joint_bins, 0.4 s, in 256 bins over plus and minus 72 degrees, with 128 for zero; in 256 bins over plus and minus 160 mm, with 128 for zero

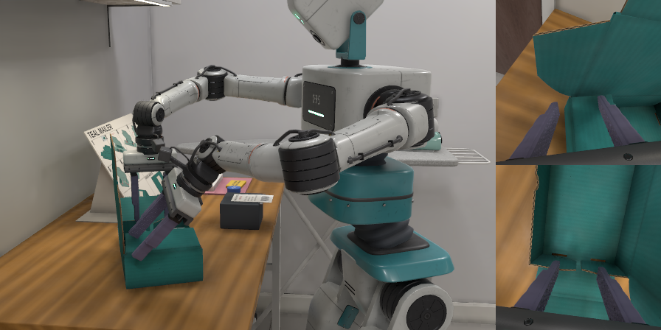R joints 97 35 -105 88 96 -79 -40, 512 -183 82, 1 0 -100, 100 2 1, 63. L joints 82 36 -95 111 42 -63 96, 561 64 100, 63 -22 -74, 3 -95 31, 66. Torso joints 344. Base. Camera 611 1242 519, -23 -95 -21, -97 24 0

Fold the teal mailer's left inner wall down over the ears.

128 128 128 128 128 128 128 129 121 115 118 126 100 113 141 105 128 128 128 128
